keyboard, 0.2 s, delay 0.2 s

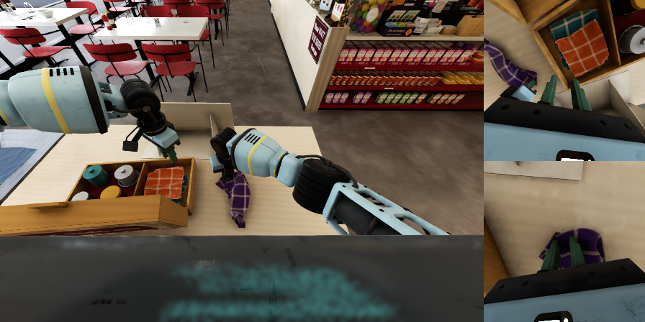R -58 609 408, -2 100 4, 96 1 28, 20. L -232 436 366, 0 100 1, -81 -1 58, 27. Base. Head 0 52. Camera 625, 0 78 62, 100 0 0

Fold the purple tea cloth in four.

R> x11
